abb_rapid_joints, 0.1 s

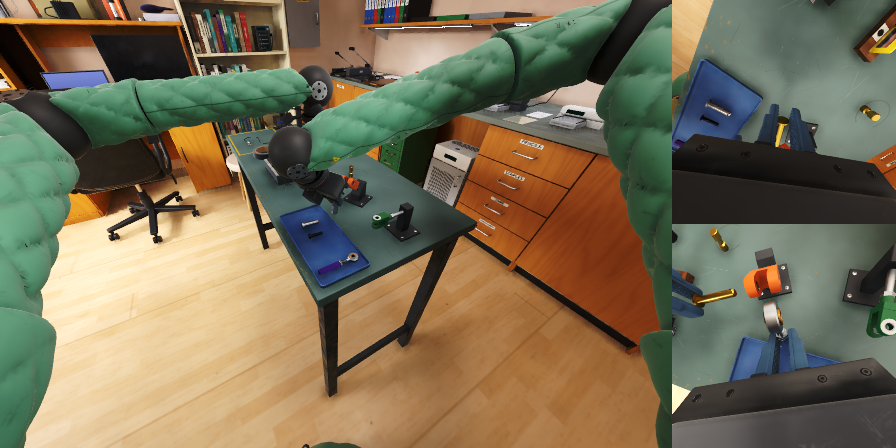R joints 117 18 -107 123 -101 95 -47, 634 29 78, 51 -32 -80, -53 -85 1, 14. L joints 103 36 -92 104 101 -92 125, 752 83 100, 0 0 -100, 84 -55 1, 17. Torso joints 455. Camera 148 5 404, 77 3 -64, 5 -100 0
T_ROB_R: MoveAbsJ [116.7,18.2,-107.4,122.8,-100.6,95.3,-46.7], vmax, fine, tool0;
T_ROB_R: g_MoveTo 13.5;
T_ROB_L: MoveAbsJ [102.6,36.0,-92.0,103.7,100.5,-92.4,124.8], vmax, fine, tool0;
T_ROB_L: g_MoveTo 16.5;
Set_torso [454.8];

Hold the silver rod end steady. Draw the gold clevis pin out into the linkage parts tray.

T_ROB_R: MoveAbsJ [115.4,21.5,-103.9,124.5,-93.7,92.6,-48.5], vmax, fine, tool0;
T_ROB_R: g_MoveTo 0.0;
T_ROB_L: MoveAbsJ [103.0,37.2,-92.0,105.4,100.7,-92.8,125.7], vmax, fine, tool0;
T_ROB_L: g_MoveTo 0.3;
Set_torso [453.7];
